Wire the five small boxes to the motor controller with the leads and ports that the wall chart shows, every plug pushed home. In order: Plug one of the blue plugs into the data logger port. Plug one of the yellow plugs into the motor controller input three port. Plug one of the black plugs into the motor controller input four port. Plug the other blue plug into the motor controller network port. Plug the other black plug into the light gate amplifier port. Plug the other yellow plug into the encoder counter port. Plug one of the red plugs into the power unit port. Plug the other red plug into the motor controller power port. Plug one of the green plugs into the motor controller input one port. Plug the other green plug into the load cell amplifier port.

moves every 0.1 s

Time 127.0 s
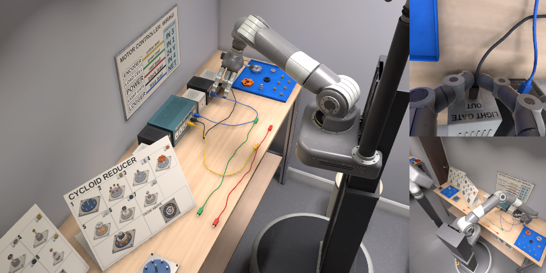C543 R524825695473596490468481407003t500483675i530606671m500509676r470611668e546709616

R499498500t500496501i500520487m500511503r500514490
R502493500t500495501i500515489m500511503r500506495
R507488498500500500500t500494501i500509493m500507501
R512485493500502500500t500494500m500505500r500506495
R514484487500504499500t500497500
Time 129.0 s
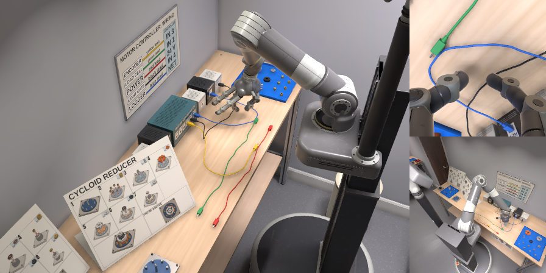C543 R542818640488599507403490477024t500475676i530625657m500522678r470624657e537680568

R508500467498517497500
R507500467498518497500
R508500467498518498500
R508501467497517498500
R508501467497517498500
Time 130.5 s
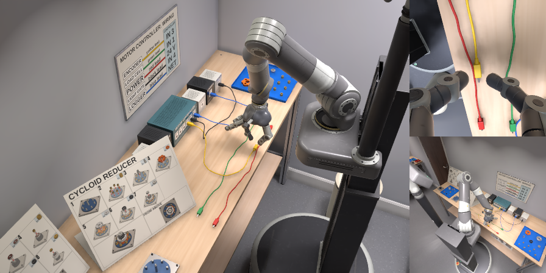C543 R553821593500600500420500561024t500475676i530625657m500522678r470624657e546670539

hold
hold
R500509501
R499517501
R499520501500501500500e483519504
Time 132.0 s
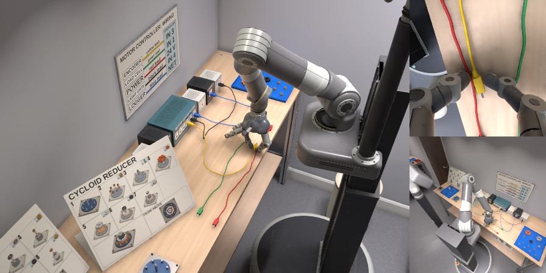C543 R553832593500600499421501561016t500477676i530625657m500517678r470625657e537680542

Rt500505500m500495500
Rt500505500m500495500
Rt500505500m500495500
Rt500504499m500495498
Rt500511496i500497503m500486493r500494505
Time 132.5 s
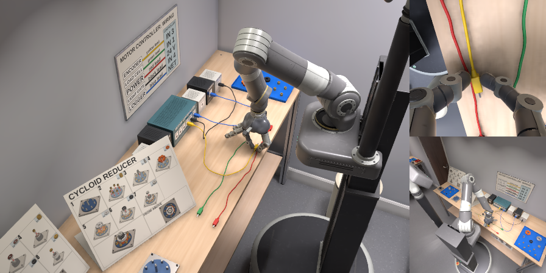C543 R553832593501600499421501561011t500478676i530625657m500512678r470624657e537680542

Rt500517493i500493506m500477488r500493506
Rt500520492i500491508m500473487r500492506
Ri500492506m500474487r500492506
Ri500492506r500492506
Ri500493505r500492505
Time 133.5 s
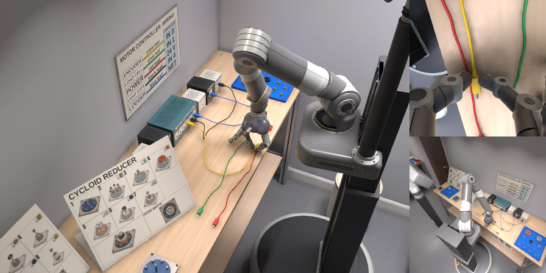C543 R553832593500600499421501561007t500480675i530603673m500510677r470600674e537680542

hold
hold
Rr500498501
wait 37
R497490501500498501500
R495479500500495503500
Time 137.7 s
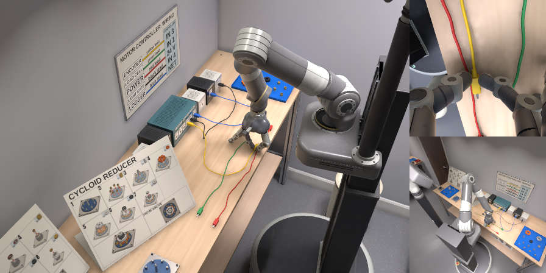C543 R552831594500600499420501560007t500480675i530603674m500510677r470595676e538679542

R489478496499490505500e517479493
R480483493498486506500
R474489492498485506500
R473492492498484507500
R474492492498483508500
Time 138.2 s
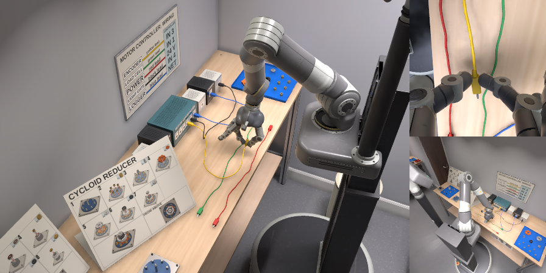C543 R541822590490599495408492538007t500480675i530603674m500511677r470595676e545670540

R474492492498484508500
R473492492498484507500e503497501
R473492492497484507500e501499501
R474492491497484507500
R474493492498484507500
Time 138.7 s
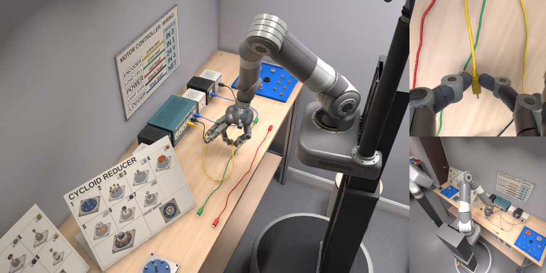C543 R526818585479597486402480509007t500480675i530603674m500510677r470595676e547668541

R472494492498484508500
R472495492497484508500
R471496492497484507500
R470497492497483507500
R469499491498483508500e490510505
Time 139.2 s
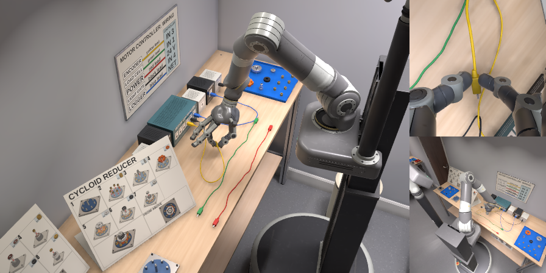C543 R510815581473593474408467479007t500480675i530603674m500510677r470595676e545670545

R467502491498484508500
R466504490497484507500
R465506491497484507500
R464507491498484508500
R463507490498484508500
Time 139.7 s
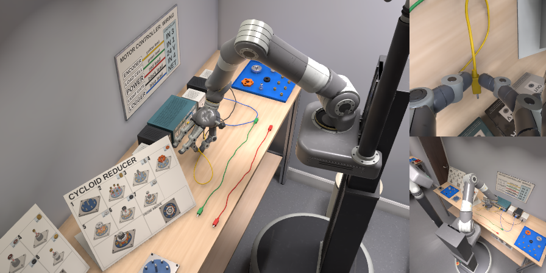C543 R491817575471587461424454453007t500480675i530603674m500511677r470595676e538678549

R463507490497484508500e484522508
R463507490497485507500
R464508488498485507500
R465507485498486507500
R472506482498491505500
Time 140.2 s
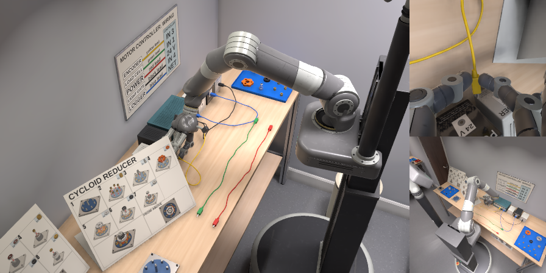C543 R471821568474582449448443436007t500480675i530603674m500511677r470595676e530690553

R479505480499496503500
R485504480
R489503483
R494502491
hold
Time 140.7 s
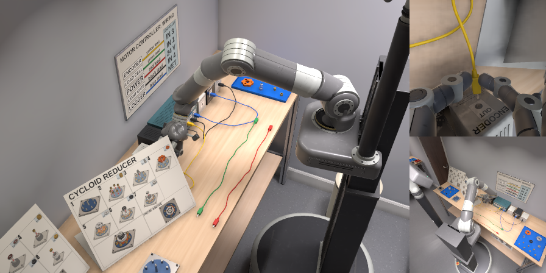C543 R463824559474581447452442435007t500480675i530603674m500511677r470595676e528694550

hold
hold
hold
R496501502501501502500
R492501504502501503500
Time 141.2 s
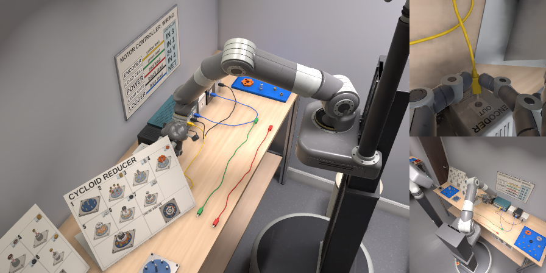C543 R461824560471581448452441435007t500480675i530603674m500511677r470595676e528694550

R491500504
R492500503
R493500503
R495500503
R494499503
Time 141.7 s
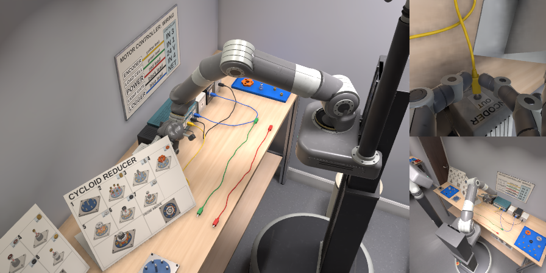C543 R458824561471581449452442434007t500480675i530603674m500510677r470595676e527696551

R493499503
hold
R497500502
hold
hold
Rt500514495i500504497m500481491
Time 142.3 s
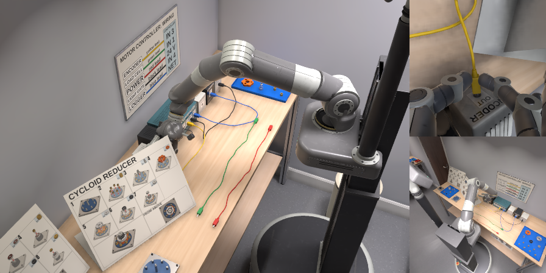C543 R457824562471581449452442434007t500480676i530603674m500510677r470595676e527696551

R498500501t500505498i500502499m500493497
R499500501t500499500i500501500m500501500
Rt500498500m500502500
R500500500t500497500m500502500
R501500499500501501500t500498500i500499500
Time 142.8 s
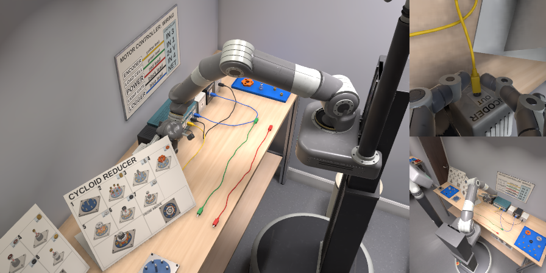C543 R457824562471581449452441434012t500478676i530603674m500513677r470595676e527696551

R504500497501502505500i500504498m500504500r500505497e503495492
R507501495502504508500i500503499m500503500
R508501494503504509500m500503500r500506497
R507501495502504509500t500504500i500519485m500501501r500527482
R504501498t500502499m500497499r500524484
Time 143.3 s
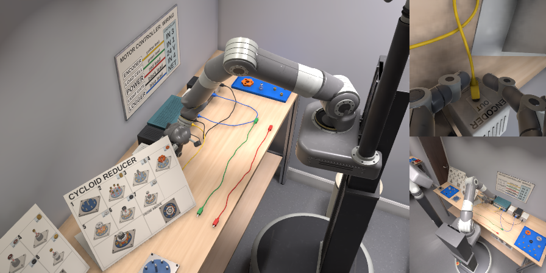C543 R460824560456577454457437435016t500478676i530612668m500517678r470613666e529692547

R501501499t500506498i500514489m500490497r500514491
R500501499500500500500t500505500i500509492m500496500r500507494
R499501499t500503501m500498502r500503497
Rt500497501m500499502
R498500500m500496500
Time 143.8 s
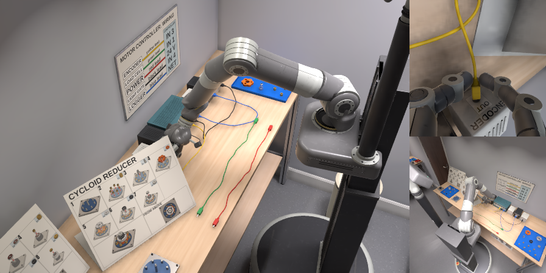C543 R460825560456577454457437435007t500480676i530619662m500511678r470624657e529692547

R496499502t500502499
R495498503t500512496i500503498m500486493r500496504
R493498504t500520493i500499501m500477488r500493506
R492498505t500524490i500494504m500470483r500493506
R491498506i500491507m500471483r500492506
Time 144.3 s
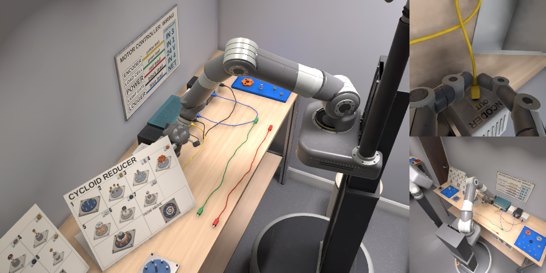C543 R459824560457577454457437435003t500482676i530616664m500508677r470618663e529692548

R490498506i500492506r500492506
R490498506i500492505m500471483r500492506
Ri500492505r500492505
Ri500493504r500492505
Ri500492504r500492505
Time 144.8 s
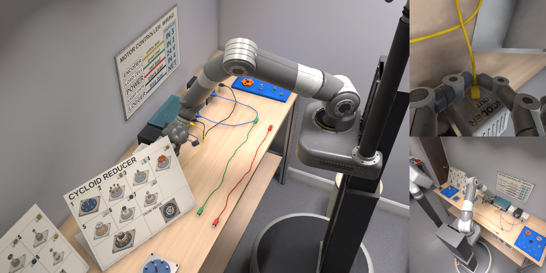C543 R458824561457577454456437435003t500482676i530605671m500508677r470606671e529693548

R493498504r500492505
R496498502i500494503
R499499501i500495502
R500499500t500517493i500504498m500479489r500505497
R500498501t500507498i500516490m500495497r500517489
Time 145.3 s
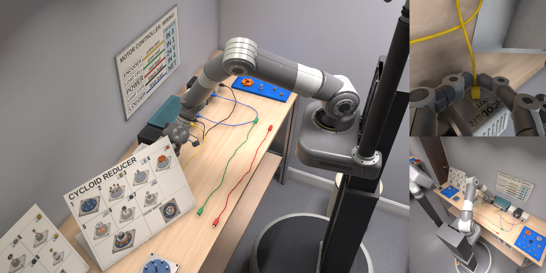C543 R458824561456577454457437435003t500482676i530600674m500508677r470602673e529692548

R500498501t500499500i500526483m500507501r500519488
R501497501t500499500i500519487m500508501r500515490
R504493502i500512491m500508501r500510492
R508490505t500498500m500507501
R513488513t500494500m500507500r500505495
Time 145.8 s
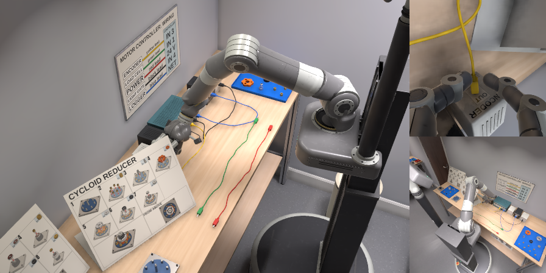C543 R460821562456577454457437435016t500479676i530624657m500519679r470623659e530690549

R518487520t500495500
R522486524501498500500r500502498e507488508
R528486522502495499500r500505496e507488506
R532491510503489498500e506490501
R533496498505484498500r500503497
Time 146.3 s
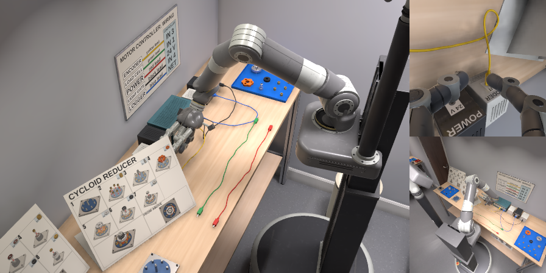C543 R475815571462579453464440428024t500475676i530625657m500523678r470625657e534683552

R534499492506482497500
R534500489506482497500
R534500489506482497500
R533500489506482497500
R532501488506481497500e505497480
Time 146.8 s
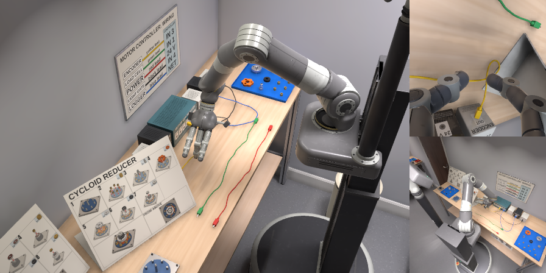C543 R494814566481586453489450414024t500475676i530625657m500523678r470625657e538679545

R530501487506481497500e505497478
R527501485506482498500e507497477
R523501483506482499500
R520501481506482499500
R517501479506482500500
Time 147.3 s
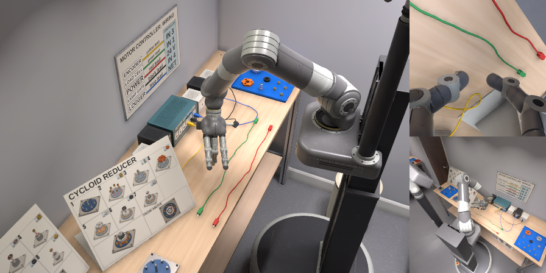C543 R508815557498591459519460410024t500475676i530625657m500523678r470625657e542676532

R514501478506482501500
R512501476506482501500
R509501474506482502500
R506502473506482502500
R504502472506482502500
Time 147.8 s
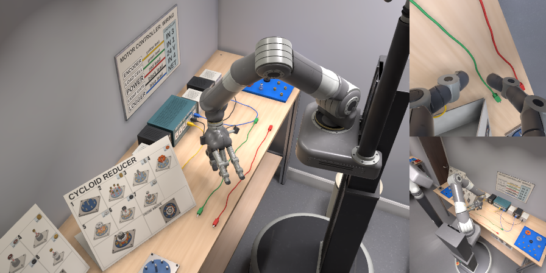C543 R513816543507595471550471419024t500475676i530625657m500523678r470625657e550674518

R502502471505483503500e518501471
R500501469505483504500
R500502469505482504500
R499502469505482503500
R499502469505483503500
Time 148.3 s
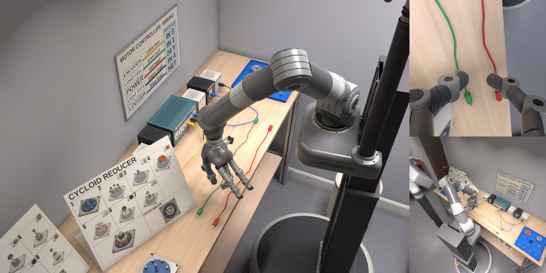C543 R513817526509598483577483438024t500475676i530625657m500523678r470625657e560675503

R499501469505483504500
R500501469505482504500
R500502469505482504500
R499503469505483504500
R499504468505483504500
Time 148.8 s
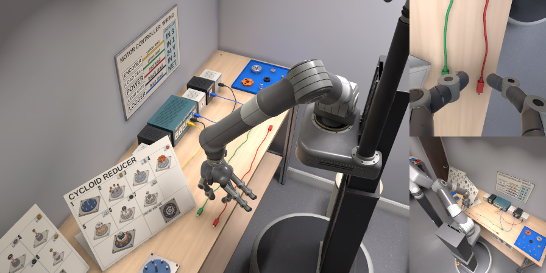C543 R512818509505600495594494466024t500475676i530625657m500523678r470625657e571676492

R499506467504483505500
R499507470503486504500
R500507476502490503500e513509485
R500504487501494502500
R500501496
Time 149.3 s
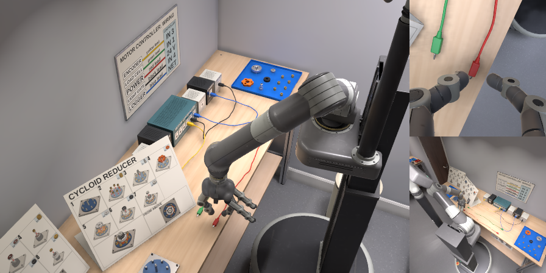C543 R512821497500600501599500486024t500475676i530625657m500523678r470625657e579681483

hold
hold
R500509500
R500518501
R499520501
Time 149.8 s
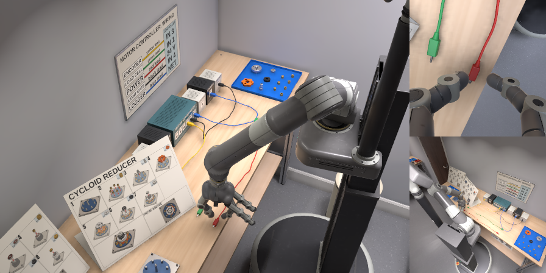C543 R511826497500600500599500486024t500475676i530625657m500523678r470625657e577683483

R499518501
R500516501
R501513501
R500507500
hold
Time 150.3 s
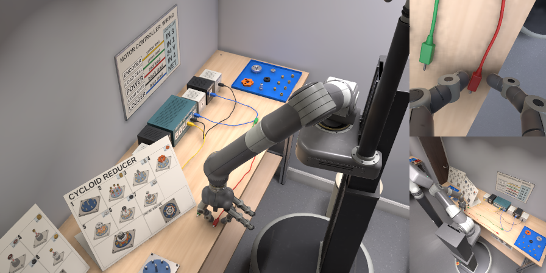C543 R511832498500600500599500486024t500476676i530625657m500523678r470625657e573687482

Rt500505500m500495500
hold
Rm500495500
Rt500505500m500495500
Rt500505500m500495500
